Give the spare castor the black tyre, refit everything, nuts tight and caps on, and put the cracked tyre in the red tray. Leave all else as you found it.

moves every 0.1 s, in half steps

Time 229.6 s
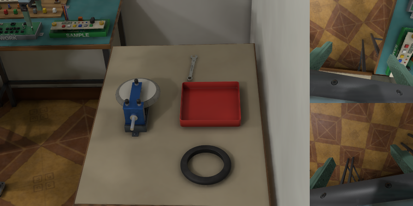C541 R298769603501600500516500599110e280728529 L353773703500600500516500599110e314731768

hold
B502500500
B507498501
B514496501
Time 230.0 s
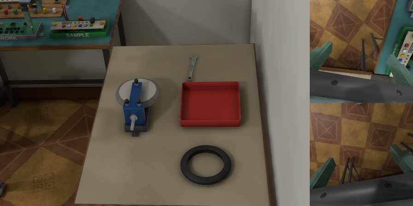C541 R300769602501600500515500599110e281728528 L355773703500600500515500599110e315731768

B522495502
B529493503
B535492503
B541491503
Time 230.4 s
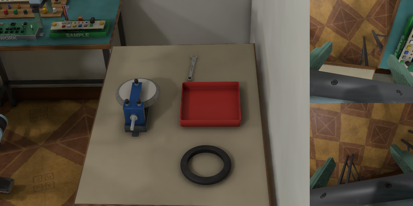C541 R313769597501600500515500599110e294728524 L367773699500600500515500599110e326731764

B547489504
B552488505
B557487505
B560486505
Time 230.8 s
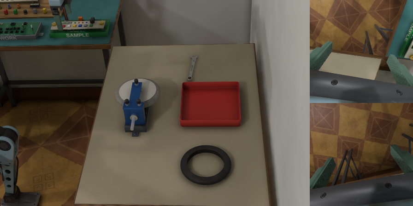C541 R337769590501600500513500599110e317728516 L389773692500600500513500599110e346731756

B563485506
B565485506
B567484506
B568484506
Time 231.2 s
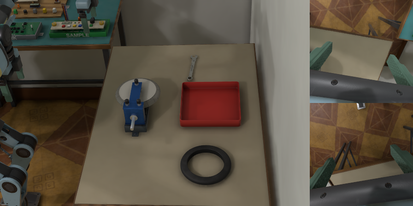C541 R366769580501600500511500599110e347728507 L417773683500600500511500599110e372731747

B569484506
B568484506
B566485506
B564485506
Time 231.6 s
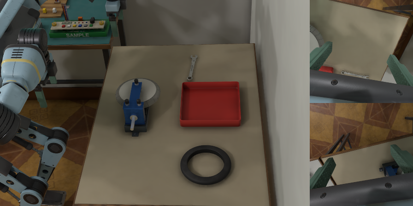C541 R396769571500600500510500600110e379728498 L445774675500600500510500600110e398731738

B563486505
B560486505
B554487505
B550488505
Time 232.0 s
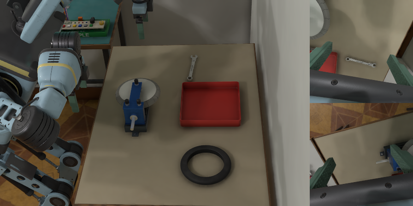C541 R422769564500600500508500600110e406728490 L469774669499600500508500600110e422731731

B544490504
B539491503
B533492503
B526494502
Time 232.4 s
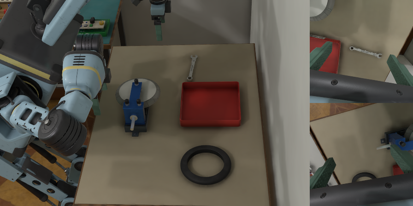C541 R438769560500600500507500600110e425728485 L485774665499600500507500600110e438731726

B519496502
B512497501
hold
hold
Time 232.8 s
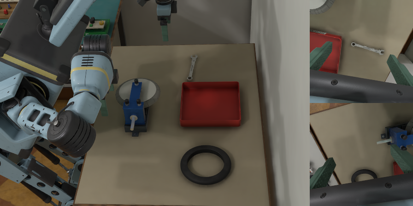C541 R443769559500600500507500600110e431728483 L489774664499600500507500600110e444731725

hold
hold
hold
hold
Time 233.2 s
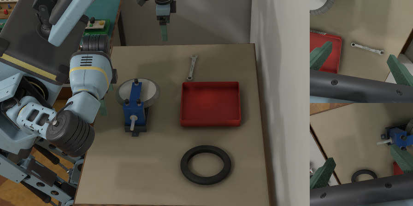C541 R442769559500600500507500600110e431728484 L488774664500600500507500600110e443731725

hold
hold
R504504461500500500460 L487504463500500500460
R511510420500500500460 L474508423500500500460
R513514398502500501460e428544433 L468508399500500500460e536480449
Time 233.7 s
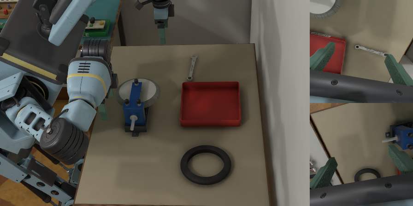C541 R443770551500600500507500600096e425732477 L486774656500600500507500600093e447730721

R513514395499500502460e422540441 L466510398500500500460e538480443
R513512398499500502471 L467512400500500500460e537478435
R514512401 L465512402500502500460
R514512401 L465510399498500499460
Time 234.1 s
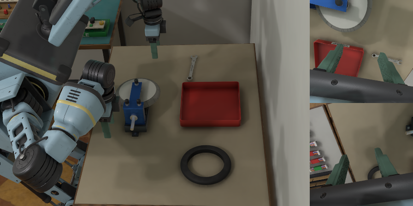C541 R446773528499600501507500600052e408742465 L478777634500600501507499600063e455725706

R510510411 L466510398497500500465
R506506447 L467510400e527484416
L467510400e522482406
R502500501498500499500 L467512400e518488408
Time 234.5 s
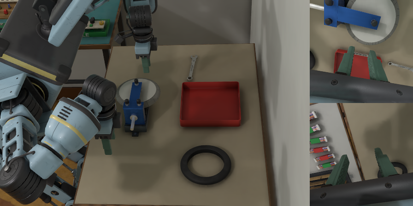C541 R448774516499600500507500600052e399746462 L470779611500600500507500600028e461722687

L468516402
L470522409
L474528423
L484520454
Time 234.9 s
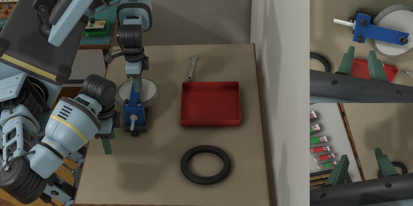C541 R448774516500600500507500600052e399746462 L464784591500600500507500600028e464723668

L495506488
hold
hold
L501536508
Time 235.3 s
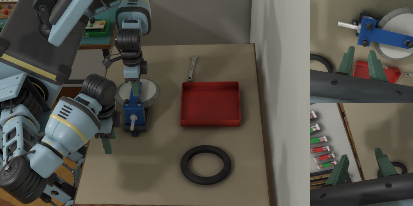C541 R448774516500600500507500600052e399746462 L463784589500600500507500600028e464723666

L501570517e511526509
R500500500 L500566516
L499542507500500500500
L500520500
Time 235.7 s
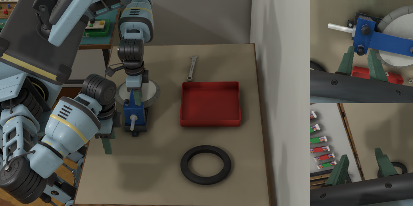C541 R448774516500600500507500600052e399746462 L463797592500600500507500600028e466728667

hold
L500500500
L500500500500500500472
hold
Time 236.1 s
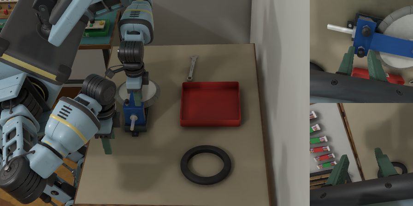C541 R448774516500600500507500600052e399746462 L463798592500600500507500600019e466729667

hold
hold
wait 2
L500480503
L502462507
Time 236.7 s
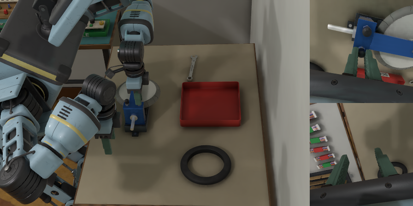C541 R448774516500600500507500600052e399746462 L463797592500600500507500600014e466728667

L512458526
L524472549
L537486574e491496572
L547494593e487502586
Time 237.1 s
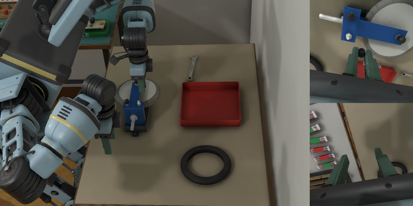C541 R448774516500600500507500600052e399746462 L468790602500600500507500600014e465726678

L550498598e484510589
L549500600e480514588
L550500601e475514584
L550502601
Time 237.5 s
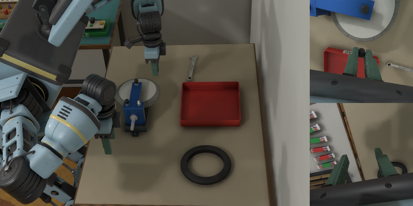C541 R448774516500600500507500600052e399746462 L479790624500600499507501600014e460728699

L550506598
L550518595
L539548578
L529580559e489538535
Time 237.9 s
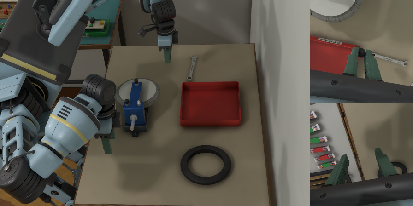C541 R448774516500600500507500600052e399746462 L489795644499600500507500600014e455735713

L518598537e499538517
L512604520501500498500
L507604511
L502596504
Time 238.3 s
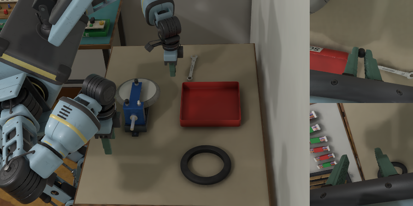C541 R448774516500600500507500600052e399746462 L492818650500600501507500600014e456745715

L500568500
L500540500
L500518500
hold
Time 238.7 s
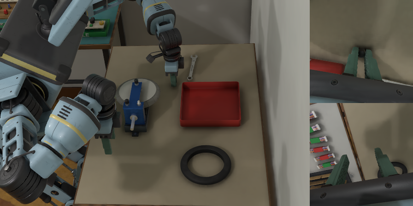C541 R448774516500600500507500600052e399746462 L493828650500600500507500600014e457751714

hold
hold
L500498500500500500514
hold
L500500500
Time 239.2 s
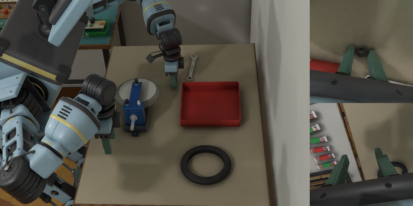C541 R448774516500600500507500600052e399746462 L493828650500600500507500600028e457750714

hold
L500480500
L500442500e495466503
L498412496
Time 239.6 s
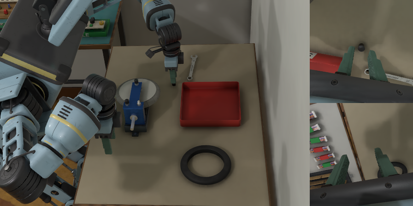C541 R448774516500600500507500600052e399746462 L493820650500600500507500600028e456747715

L495400493
L492400488
L486402480e495454490
L476412464e498448480
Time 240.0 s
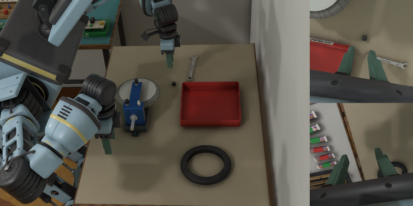C541 R448774516500600500507500600052e399746462 L490798647500600500507500600028e454737715

L463430445e506458471
L452454430e515466458
L444482421
L442498417
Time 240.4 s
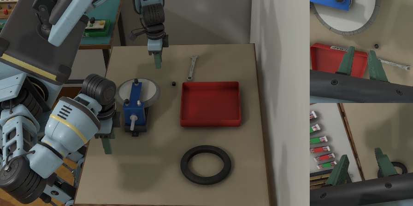C541 R448774516500600500507500600052e399746462 L479790631500600501507499600028e457729706

L442502414
L441502412e523480427
L439502414e519480422
L442500417e516484419
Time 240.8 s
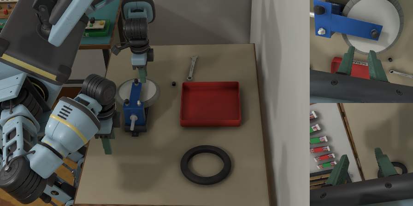C541 R448774516500600500507500600052e399746462 L466790612500600501507499600028e462726690

L442500417e512484418
L444500418e507486414
L445500419e503488416
L460500442
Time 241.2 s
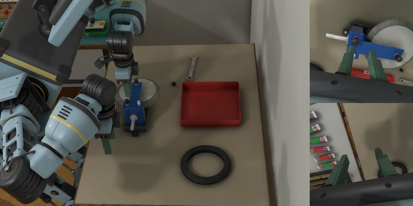C541 R448774516500600500507500600052e399746462 L454790594501600501507499600028e464722671

L481500473
hold
hold
hold
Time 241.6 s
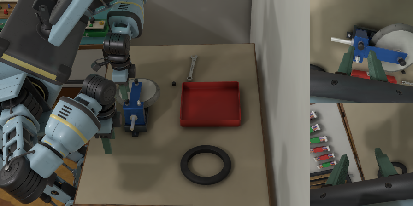C541 R448774516500600500507500600052e399746462 L453790592500600500507500600028e464722667

L500524500
L502544501
L502540501
L501522498
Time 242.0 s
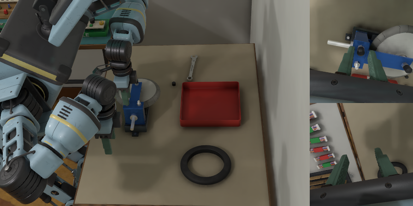C541 R448774516500600500507500600052e399746462 L453797592500600500507500600028e465725666

L500512500
hold
hold
L500498500499500502472
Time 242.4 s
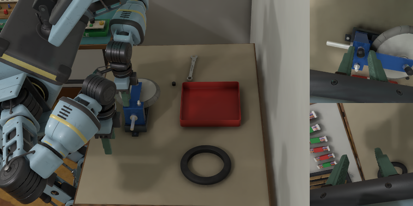C541 R448774516500600500507500600052e399746462 L453798593500600500507500600026e466726666

hold
L500500500500500500500
hold
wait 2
L502482501
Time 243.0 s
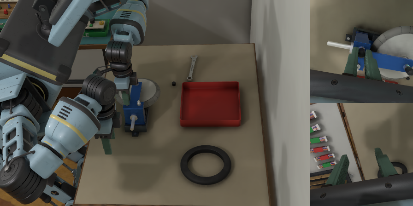C541 R448774516500600500507500600052e399746462 L453798592500600500507500600014e466726666

L503464505
L513456524
L527470549e490482552
L540486573
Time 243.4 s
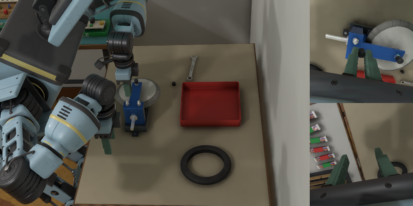C541 R448774516500600500507500600052e399746462 L456791598500600500507500600014e464723673

L551494591
L556500601
L555500599
L554500596e472512589
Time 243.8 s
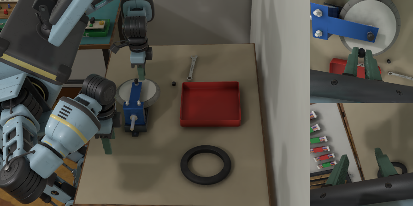C541 R448774516500600500507500600052e399746462 L467790619500600499507501600014e461727695

L556500598
L555500599
L555502599
L554510596e465522562
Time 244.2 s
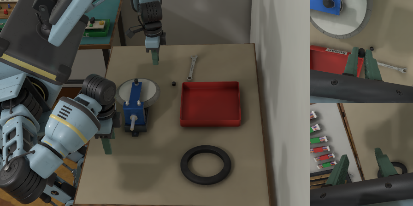C541 R448774516500600500507500600052e399746462 L479790640500600500507501600014e454732713

L553524592e467522554
L545550580
L538576567
L528592547
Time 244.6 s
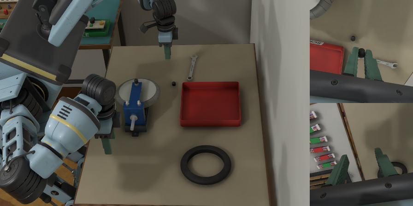C541 R448774516500600500507500600052e399746462 L489801658499600500507500600014e448739723

L518604531
L508604515e506538502
L502596507
L502566501
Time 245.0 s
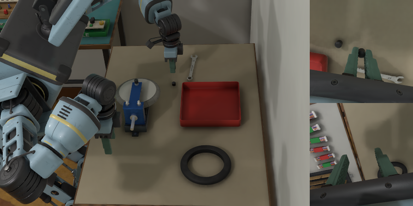C541 R448774516500600500507500600052e399746462 L492823663499600500507500600014e449748724

L500540500
L500516500
hold
hold
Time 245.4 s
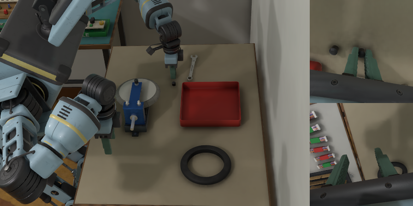C541 R448774516500600500507500600052e399746462 L492828663500600500507500600014e450751723

L500500500500500500514
hold
hold
hold
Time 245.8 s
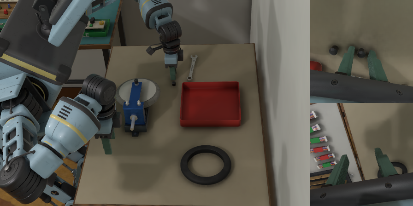C541 R448774516500600500507500600052e399746462 L492828663500600500507500600028e450751723

L500494500
L500458497
L498420496
L494400492e490454502
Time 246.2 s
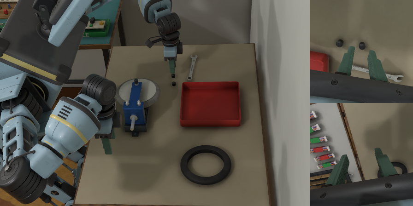C541 R448774516500600500507500600052e399746462 L492817662500600500507500600028e449747724

L489396485e493448496
L479400472
L470408458
R500500500 L457426442
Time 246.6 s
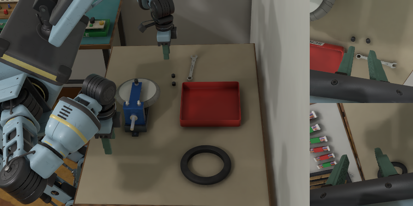C541 R448774516500600500507500600052e399746462 L486795655500600500507500600028e448737722

L446450430
L440474420e525468455
L437490414e530472447
L435498413e531472439
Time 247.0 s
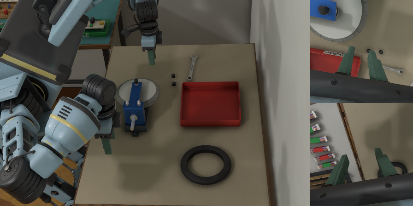C541 R448774516500600500507500600052e399746462 L473790637500600500507500600028e453730713

L434500414
L438500418
L446502428
L467502456
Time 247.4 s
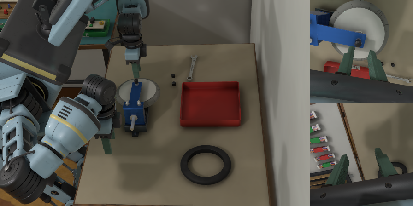C541 R448774516500600500507500600052e399746462 L460790621500600501507499600028e459726698

L489500485
hold
hold
hold
hold
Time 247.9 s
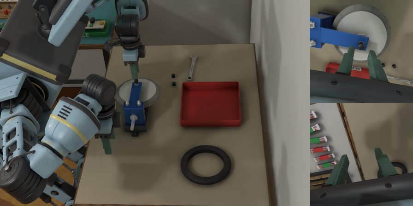C541 R448774516500600500507500600052e399746462 L460790620500600500507500600028e460725696

L500522500
L500542500e508516494
L500540500e507512495
L500524500
